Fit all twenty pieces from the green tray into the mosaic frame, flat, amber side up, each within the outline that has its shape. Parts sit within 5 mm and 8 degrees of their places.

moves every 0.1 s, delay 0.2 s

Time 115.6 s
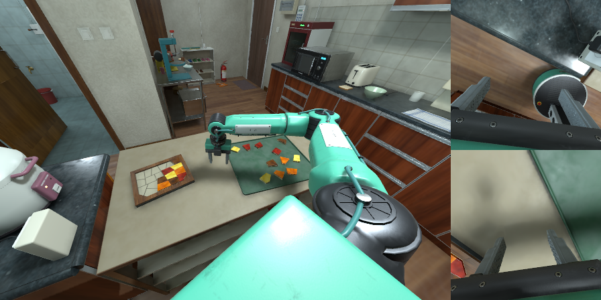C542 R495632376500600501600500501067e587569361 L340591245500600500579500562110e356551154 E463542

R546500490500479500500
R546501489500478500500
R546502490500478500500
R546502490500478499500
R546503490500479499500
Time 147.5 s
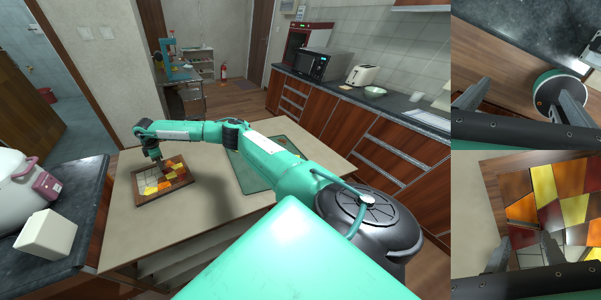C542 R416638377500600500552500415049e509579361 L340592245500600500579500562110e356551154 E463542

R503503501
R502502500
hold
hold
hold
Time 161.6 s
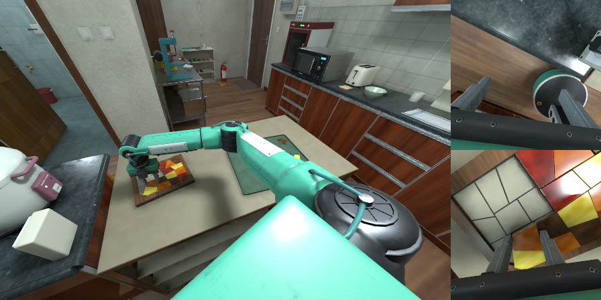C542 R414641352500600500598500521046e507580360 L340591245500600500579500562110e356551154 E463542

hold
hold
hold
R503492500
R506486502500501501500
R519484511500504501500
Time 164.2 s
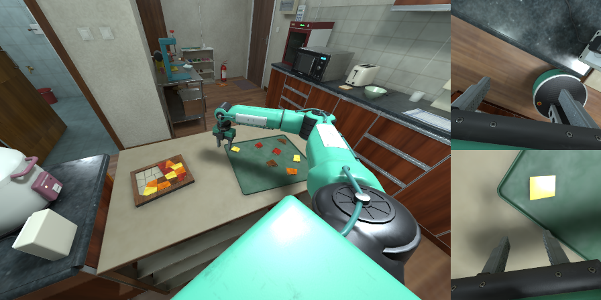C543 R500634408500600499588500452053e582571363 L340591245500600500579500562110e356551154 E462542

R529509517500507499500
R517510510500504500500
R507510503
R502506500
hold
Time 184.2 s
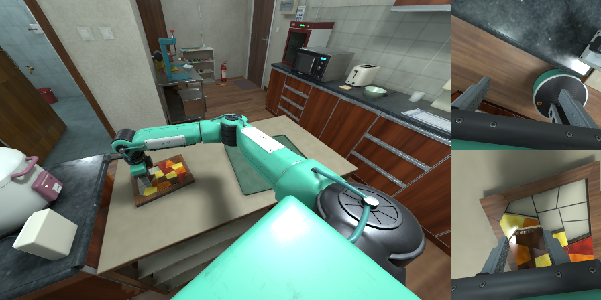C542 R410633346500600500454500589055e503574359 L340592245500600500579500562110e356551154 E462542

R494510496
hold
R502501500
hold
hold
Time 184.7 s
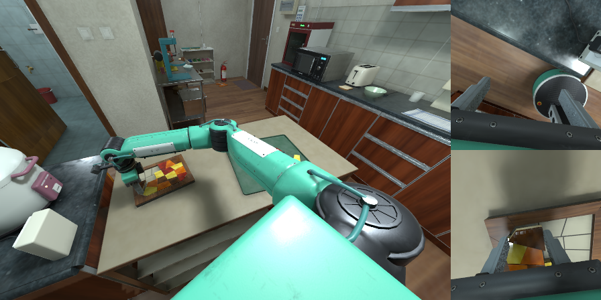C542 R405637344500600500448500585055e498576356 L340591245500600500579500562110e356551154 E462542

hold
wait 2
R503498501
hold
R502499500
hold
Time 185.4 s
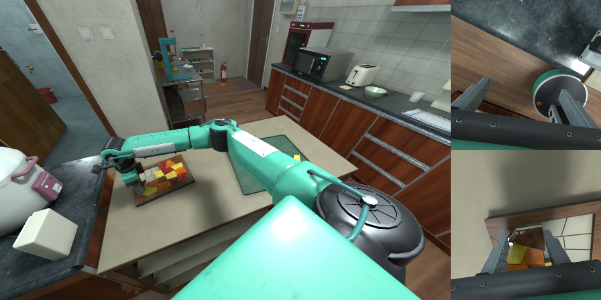C542 R405637344500600500448500585055e499576357 L340592245500600500579500562110e356551154 E463542

hold
R501501500
R501502500
R501504500
R502505500
R503505498
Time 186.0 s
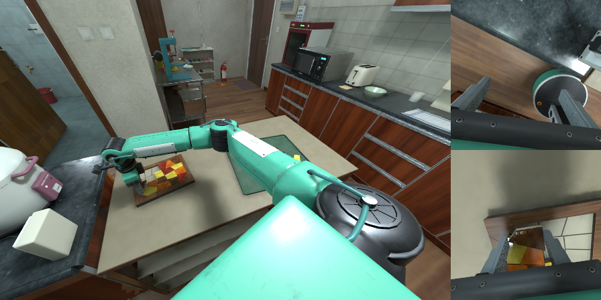C542 R405638344500600500448500585055e498576356 L340592245500600500579500562110e356551154 E463542

R503504497
R502503498500501500500
hold
R501500499
hold
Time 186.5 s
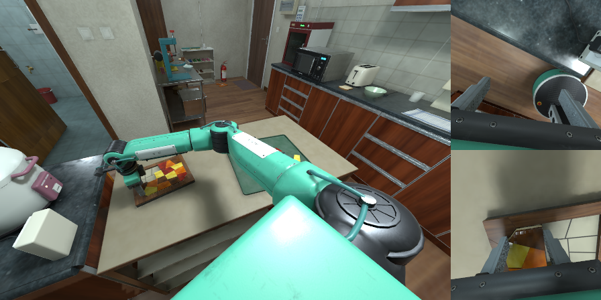C542 R406640344500600500449500586055e499578356 L340591245500600500579500562110e356551154 E462542

hold
hold
R501499500500500500510
R501499500500500500508
hold
hold
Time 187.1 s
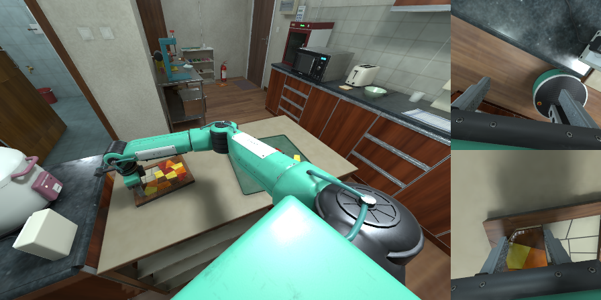C542 R406641343500600500449500586064e498578356 L340592245500600500579500562110e356551154 E463542

hold
R502499500
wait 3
R503492500
R507486502
R522484509500499500500
R539488515500497500500
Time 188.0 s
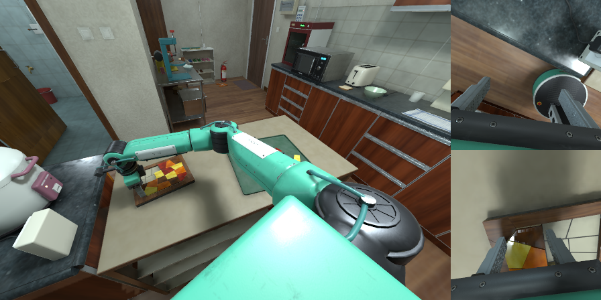C542 R406639343500600500449500586063e500576357 L340592245500600500579500562110e356551154 E463542

R548490519500497500500
R551493519500497500500
R550495519500497500500
R551496519500497500500
R551496520500497499500
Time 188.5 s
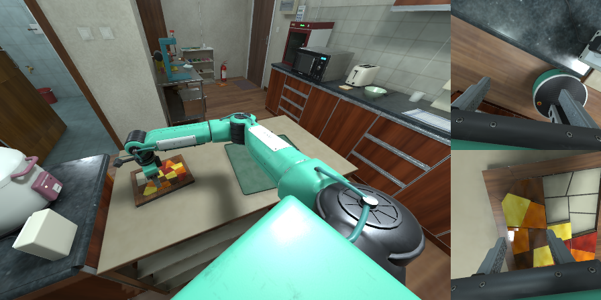C543 R427634352500600500445499583063e523574366 L340591245500600500579500562110e356551154 E462542

R551496520499497499500
R551497520499497500500
R552498520500498500500
R551498519500498499500
R551498519500497499500e546492496
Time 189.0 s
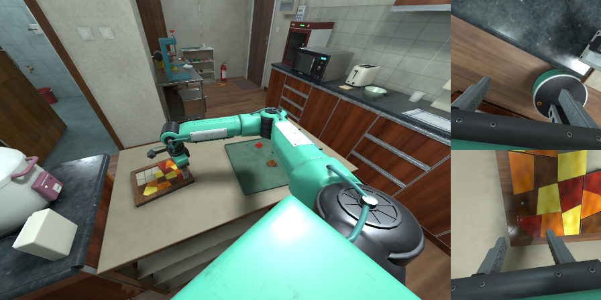C542 R454632363499600500440500580063e551571370 L340592245500600500579500562110e356551154 E463542

R551499520500497499500e545490494
R551499520500497500500
R550498520500497500500
R551499519500497499500
R551499520500497499500
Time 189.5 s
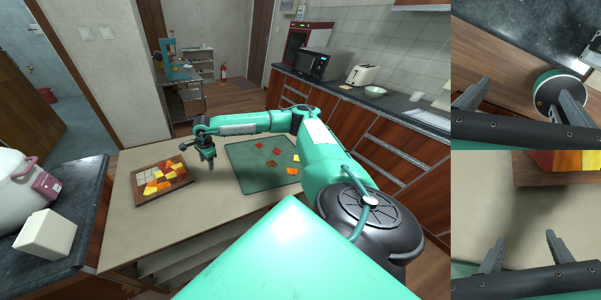C543 R481632374500600500436500577063e576567365 L340591245500600500579500562110e356551154 E463542

R551500520500497500500
R551500519500497500500
R550500519500497500500
R551500520500497499500
R551500520500498499500
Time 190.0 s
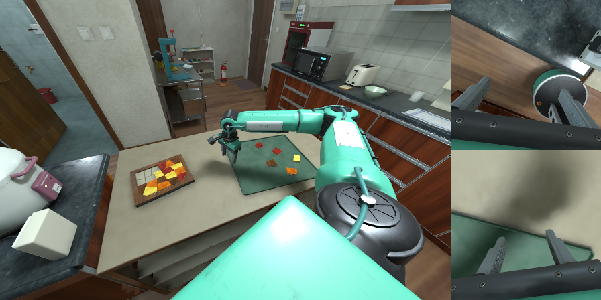C542 R507632385500600500432500573063e598564356 L340591245500600500579500562110e356551154 E463542

R550501519500498500500
R550501519500497500500
R551501520500497499500
R550501519500497500500
R551502519500497500500
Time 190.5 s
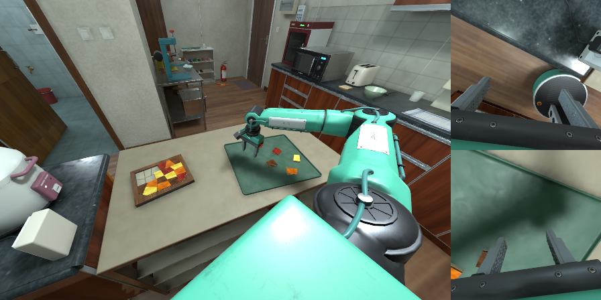C542 R534632397500600500428500569063e612561345 L340591246500600500579500562110e355551154 E463542

R551503519500497499500
R550504519500497499500
R548505519
R541505516501498500500
R533507512501498500500
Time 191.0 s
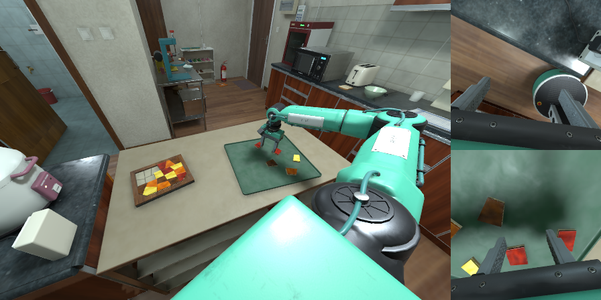C542 R561635408500600499424500565063e620558338 L339591246500600500579500562110e355551154 E463542

R520509507
R508509502
hold
R501501499
hold
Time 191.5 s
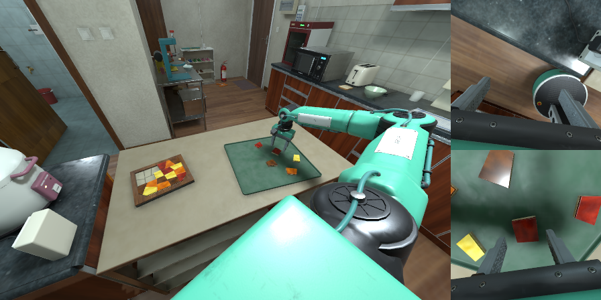C543 R573639412500600500423500564063e621558336 L339591246500600500579500562110e355551154 E462542

hold
hold
hold
R499499499
R498499499
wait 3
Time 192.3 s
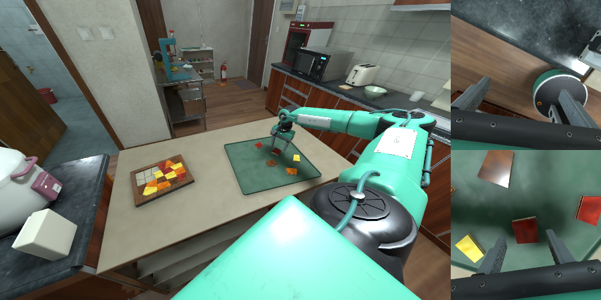C542 R572639412500600500423500564063e621558337 L339591246500600500579500562110e355551154 E463542

R500502498500500500490
R500505498
R500509499
R501510499
R501508499
R500504499
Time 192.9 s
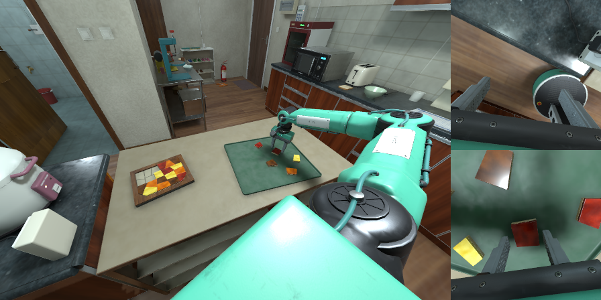C542 R572642412500600500423500564053e620558337 L339591246500600500579500562110e355551154 E463542

R500501499
R500500499
hold
hold
R500499499500500500460
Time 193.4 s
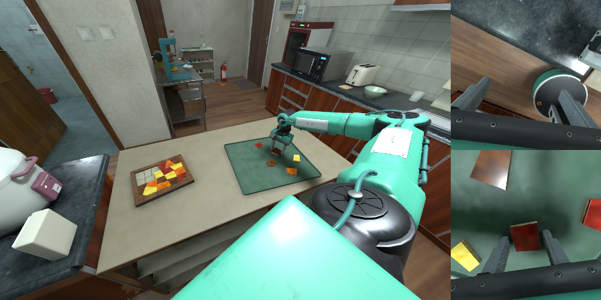C542 R572645412500600500423500564053e620559338 L339591246500600500579500562110e355551154 E463542

R500499499500500500460
R500499499500500500460
R501499499500500500490
R500499499500500500490
R500499499500500500490
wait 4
R500491499
R498483499500501500500
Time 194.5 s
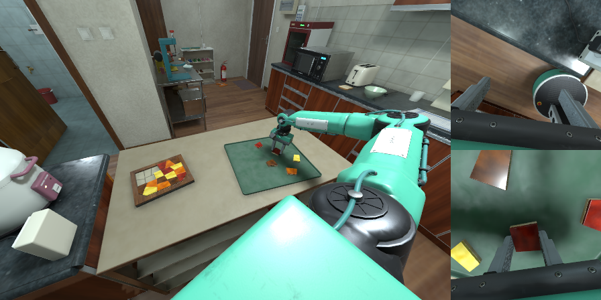C542 R572645412500600500423500564041e620559338 L339591246500600500579500562110e355551154 E463542

R485479495500509500500
R469480489500519500500
R458483486500525500500
R455488485500527500500
R453492485501527500500e486503515
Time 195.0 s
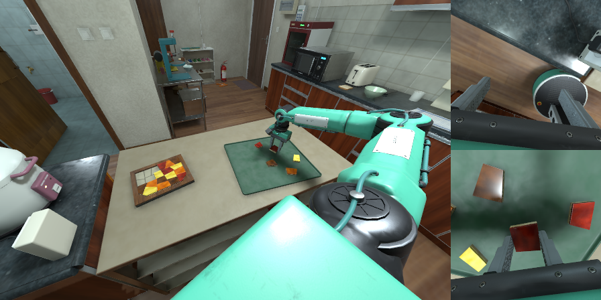C542 R563636409500600500436500577041e619558339 L339591246500600500579500562110e355551154 E462542

R453493485501528500500e485503516
R453493485500528501500e482502518
R454494484500528501500
R454495484500528501500
R454496484500528501500
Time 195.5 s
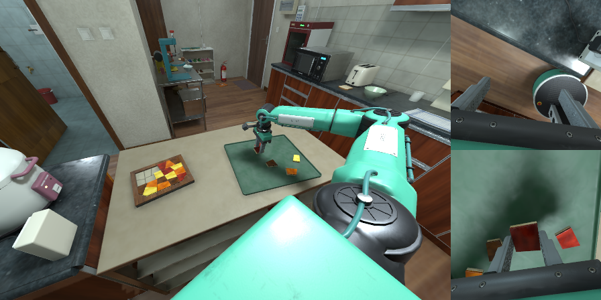C542 R538632402500600500482500598041e611560347 L340591246500600500579500562110e355551154 E462542

R454496485500528500500
R454496485500528500500
R454497485501528501500
R454497485501528501500
R454497485500528500500
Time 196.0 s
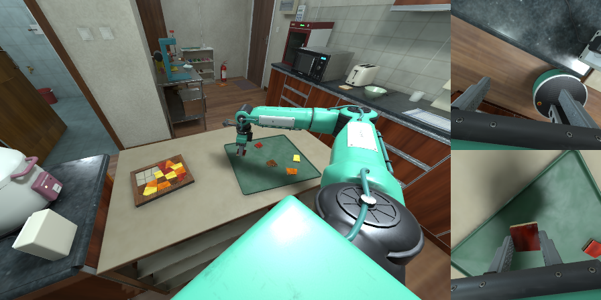C543 R514631393500600500533500594041e597564356 L340591246500600500579500562110e356551154 E463542

R454497485500528500500e462505518
R454497485500529501500e460502517
R454497485500529501500e459504515
R454498485500528501500
R454499485500528501500
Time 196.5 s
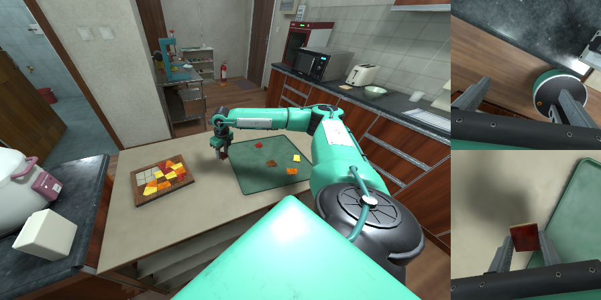C543 R489629386500600500576500565041e577566365 L340591245500600500579500562110e356551154 E463542

R454499485500528500500
R455498485501528500500
R454499485501528501500
R454499485500528501500
R455500485500528500500
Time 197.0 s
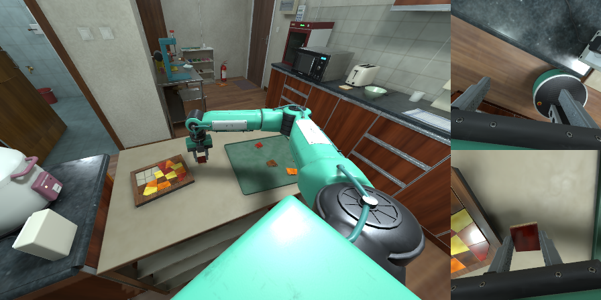C543 R464629377500600500598500518041e555570369 L340592245500600500579500562110e356551154 E463542

R455500485500528500500e452502499
R454500485500528501500
R454500485500528501500
R455502485500528501500
R455503486501528501500
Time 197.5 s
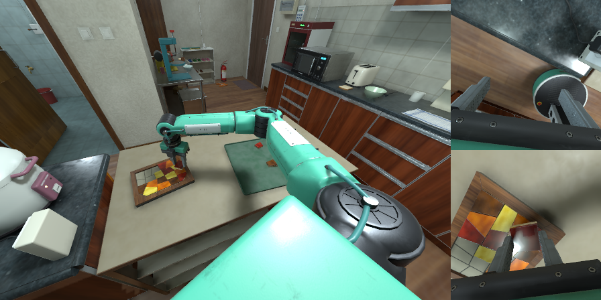C542 R439629369500600500594500466041e530572368 L340592245500600500579500562110e356551154 E463542

R455504486501528501500
R457505486500527500500
R462507487500523500500
R470508490501518501500
R484510494501511501500
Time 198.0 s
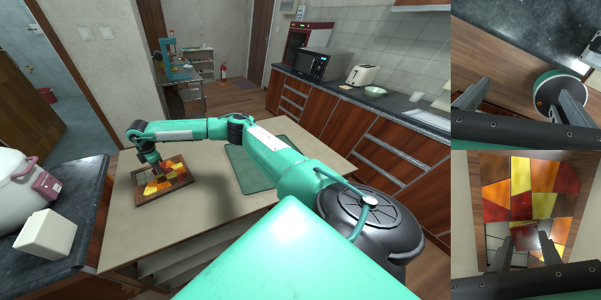C542 R415632362501600499566499425041e506575360 L340592245500600500579500562110e356551154 E462542

R495510498500505501500
hold
hold
hold
R501499499
